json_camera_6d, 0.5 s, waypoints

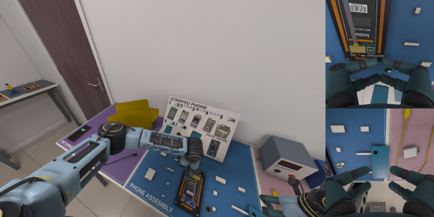R 388 369 364, 0 80 61, 90 27 -34, 36, tips 19 -26 110, 19 26 110, -19 26 110, -19 -26 110. L 132 306 575, 5 69 72, -93 -24 29, 6, tips 19 11 109, 19 -11 109, -19 -6 108, -19 7 108. Base. Camera 645, 0 -80 -61
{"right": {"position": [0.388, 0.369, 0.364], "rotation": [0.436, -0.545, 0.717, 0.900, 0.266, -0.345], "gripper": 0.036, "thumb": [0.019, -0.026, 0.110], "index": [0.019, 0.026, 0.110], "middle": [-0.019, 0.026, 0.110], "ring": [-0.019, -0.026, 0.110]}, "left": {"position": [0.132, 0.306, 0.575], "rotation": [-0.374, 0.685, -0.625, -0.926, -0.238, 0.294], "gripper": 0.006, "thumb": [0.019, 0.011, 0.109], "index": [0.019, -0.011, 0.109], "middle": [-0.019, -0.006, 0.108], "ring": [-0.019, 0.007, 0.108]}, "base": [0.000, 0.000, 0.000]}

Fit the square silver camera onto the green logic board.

{"right": {"position": [0.387, 0.369, 0.363], "rotation": [0.436, -0.545, 0.716, 0.900, 0.267, -0.344], "gripper": 0.036, "thumb": [0.019, -0.026, 0.110], "index": [0.019, 0.027, 0.111], "middle": [-0.019, 0.026, 0.110], "ring": [-0.019, -0.026, 0.110]}, "left": {"position": [0.157, 0.330, 0.587], "rotation": [-0.430, 0.675, -0.599, -0.900, -0.264, 0.348], "gripper": 0.000, "thumb": [0.019, 0.008, 0.107], "index": [0.019, -0.007, 0.106], "middle": [-0.019, -0.003, 0.106], "ring": [-0.019, 0.004, 0.106]}, "base": [0.000, 0.000, 0.000]}
